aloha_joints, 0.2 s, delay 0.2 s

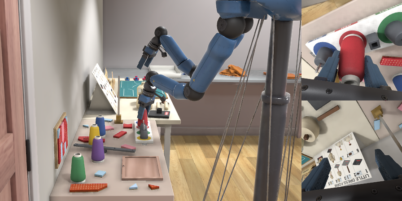R joints 10 32 106 3 -110 -4, 642 -300 324, 48 -4 -88, 7 100 0, 94. L joints -34 26 73 -6 -86 23, 559 -80 82, 24 -5 -97, 19 98 0, 50. Torso joints 732. Base. Camera -121 1815 646, 31 -92 -23, -95 -32 2
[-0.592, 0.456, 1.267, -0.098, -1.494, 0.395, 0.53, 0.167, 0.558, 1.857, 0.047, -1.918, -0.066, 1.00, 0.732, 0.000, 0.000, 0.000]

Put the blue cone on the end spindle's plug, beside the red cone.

[-0.591, 0.453, 1.272, -0.096, -1.497, 0.395, 0.78, 0.167, 0.557, 1.859, 0.047, -1.919, -0.065, 1.00, 0.732, 0.000, 0.000, 0.000]
